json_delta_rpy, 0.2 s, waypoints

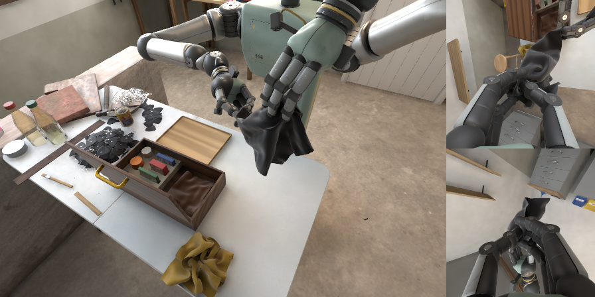R 530 152 358, 57 82 -4, -75 50 -42, 0, tips 0 -5 144, 23 0 145, 0 11 148, -23 0 145. L 569 265 459, 53 -20 -82, -84 0 -54, 0, tips 0 5 145, 23 2 145, 0 -11 148, -23 4 144. Base. Camera 885 418 729, -49 -46 -74, -64 77 -4

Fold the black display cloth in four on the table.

{"right": {"position": {"x": -6.1, "y": -0.2, "z": 2.6}, "rotation": {"roll": -6.0, "pitch": 2.3, "yaw": 3.2}, "thumb": {"thumb_x": 0.0, "thumb_y": 8.9, "thumb_z": -4.4}, "index": {"index_x": 0.0, "index_y": -0.2, "index_z": 0.0}, "middle": {"middle_x": 0.0, "middle_y": -10.9, "middle_z": -4.2}, "ring": {"ring_x": 0.0, "ring_y": 0.6, "ring_z": 0.0}}, "left": {"position": {"x": -5.1, "y": 7.8, "z": -17.1}, "rotation": {"roll": -0.1, "pitch": -1.0, "yaw": -3.0}, "thumb": {"thumb_x": 0.0, "thumb_y": -11.1, "thumb_z": -5.2}, "index": {"index_x": 0.0, "index_y": 1.4, "index_z": -0.7}, "middle": {"middle_x": 0.0, "middle_y": 10.9, "middle_z": -4.1}, "ring": {"ring_x": 0.0, "ring_y": 0.6, "ring_z": -0.3}}}
